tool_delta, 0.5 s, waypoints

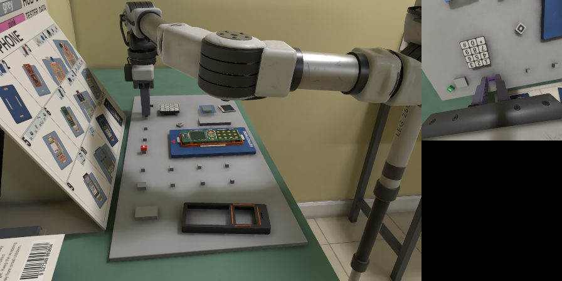R -156 352 819, 0 100 0, 14 0 -99, 17. Camera 381, 1 47 88, 100 -3 0

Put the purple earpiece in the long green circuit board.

R505508478500500500498
